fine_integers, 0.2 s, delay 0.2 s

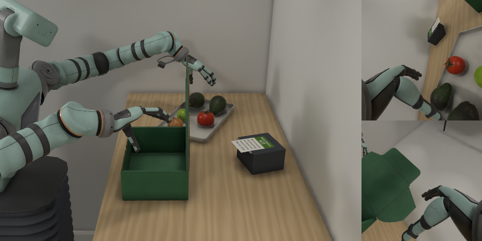R 502 -242 1120, 58 27 -76, 69 32 64, 81, tips 13 -10 103, 18 89 104, 3 90 105. L 655 421 998, 35 17 -92, -78 59 -18, 81, tips 13 10 103, 18 -89 104, 3 -90 105. Base. Camera 571 -1232 1627, 0 90 -43, 100 0 0
50241,-24163,111998,14202,22343,8163,8060,1270,-1040,10329,1781,8905,10425,339,8970,10525,65480,42100,99751,-12616,24391,-107,8060,1275,1040,10329,1781,-8903,10426,341,-8953,10525,0,0,0

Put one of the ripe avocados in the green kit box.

50229,-24161,111997,14190,22349,8174,8060,1258,-1031,10331,1784,8896,10429,337,8961,10529,68011,42376,101019,-10812,23842,1386,8060,1269,1025,10334,1784,-8896,10429,342,-8945,10527,1,8,0
